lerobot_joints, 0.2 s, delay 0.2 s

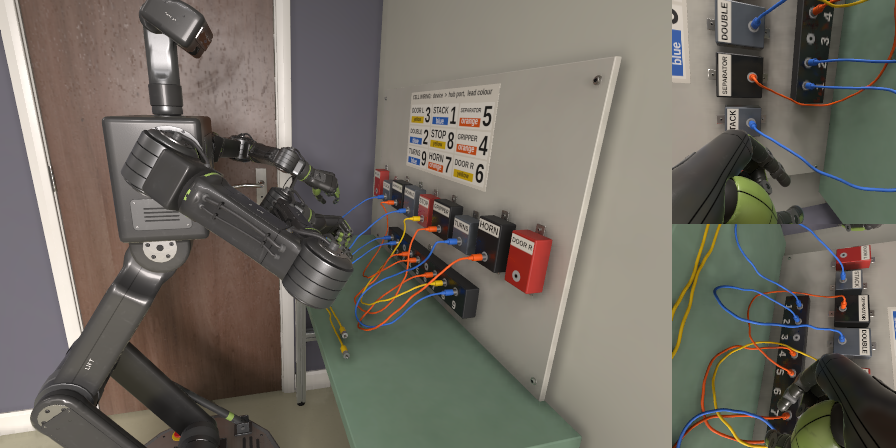R joints 58 33 -86 136 4 -93 23, 411 -66 152, 59 -38 -71, 57 82 3, 11, tips 15 28 125, 15 66 126, 7 44 74, -10 40 66, -22 39 60. L joints 71 69 -81 136 23 -84 32, 454 316 206, 31 61 -73, -91 40 -4, 11, tips 15 -28 124, 15 -65 125, 6 -43 74, -10 -40 66, -21 -39 59. Torso joints 447. Base. Camera 176 -890 497, 23 93 -29, 97 -24 2
{"right_j1.pos": 58.1, "right_j2.pos": 32.8, "right_j3.pos": -86.2, "right_j4.pos": 136.2, "right_j5.pos": 4.3, "right_j6.pos": -92.7, "right_j7.pos": 23.4, "right_grip.pos": 12, "right_thumb_x.pos": 14.8, "right_thumb_y.pos": 28.4, "right_thumb_z.pos": 124.6, "right_index_x.pos": 14.9, "right_index_y.pos": 65.5, "right_index_z.pos": 125.8, "right_middle_x.pos": 6.6, "right_middle_y.pos": 43.6, "right_middle_z.pos": 74.2, "right_ring_x.pos": -10.0, "right_ring_y.pos": 40.4, "right_ring_z.pos": 65.5, "right_little_x.pos": -21.7, "right_little_y.pos": 39.1, "right_little_z.pos": 59.8, "left_j1.pos": 70.7, "left_j2.pos": 69.1, "left_j3.pos": -80.8, "left_j4.pos": 135.9, "left_j5.pos": 22.5, "left_j6.pos": -84.0, "left_j7.pos": 32.1, "left_grip.pos": 12, "left_thumb_x.pos": 15.3, "left_thumb_y.pos": -28.1, "left_thumb_z.pos": 124.1, "left_index_x.pos": 15.3, "left_index_y.pos": -65.2, "left_index_z.pos": 125.3, "left_middle_x.pos": 6.2, "left_middle_y.pos": -43.2, "left_middle_z.pos": 74.2, "left_ring_x.pos": -9.7, "left_ring_y.pos": -40.3, "left_ring_z.pos": 65.6, "left_little_x.pos": -20.9, "left_little_y.pos": -39.5, "left_little_z.pos": 59.4, "t1.pos": 447.3, "forward.pos": 0.0, "left.pos": 0.0, "turn_left.pos": 0.0}

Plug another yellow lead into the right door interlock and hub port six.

{"right_j1.pos": 53.7, "right_j2.pos": 31.7, "right_j3.pos": -85.4, "right_j4.pos": 136.0, "right_j5.pos": -2.0, "right_j6.pos": -107.9, "right_j7.pos": 30.9, "right_grip.pos": 12, "right_thumb_x.pos": 14.9, "right_thumb_y.pos": 28.1, "right_thumb_z.pos": 124.6, "right_index_x.pos": 14.5, "right_index_y.pos": 65.7, "right_index_z.pos": 125.2, "right_middle_x.pos": 5.7, "right_middle_y.pos": 43.8, "right_middle_z.pos": 74.0, "right_ring_x.pos": -10.0, "right_ring_y.pos": 40.4, "right_ring_z.pos": 65.4, "right_little_x.pos": -21.3, "right_little_y.pos": 39.1, "right_little_z.pos": 59.3, "left_j1.pos": 69.0, "left_j2.pos": 62.8, "left_j3.pos": -84.2, "left_j4.pos": 136.0, "left_j5.pos": 16.9, "left_j6.pos": -101.1, "left_j7.pos": 44.3, "left_grip.pos": 12, "left_thumb_x.pos": 15.2, "left_thumb_y.pos": -28.1, "left_thumb_z.pos": 124.0, "left_index_x.pos": 15.0, "left_index_y.pos": -64.5, "left_index_z.pos": 125.2, "left_middle_x.pos": 6.2, "left_middle_y.pos": -43.3, "left_middle_z.pos": 74.4, "left_ring_x.pos": -9.7, "left_ring_y.pos": -40.4, "left_ring_z.pos": 65.7, "left_little_x.pos": -20.7, "left_little_y.pos": -39.4, "left_little_z.pos": 59.4, "t1.pos": 446.9, "forward.pos": 0.0, "left.pos": 0.0, "turn_left.pos": 0.0}
